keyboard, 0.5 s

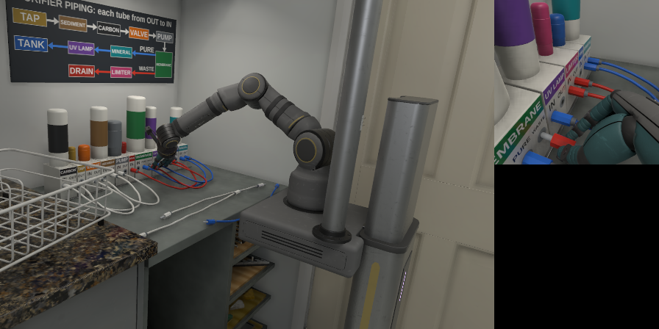R -293 395 1348, -61 75 27, 54 14 83, 3, tips 13 28 105, 13 49 106, 6 38 53. Base. Camera 447, 2 26 97, 100 -9 0

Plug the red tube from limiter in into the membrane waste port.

> a1 f1 x3
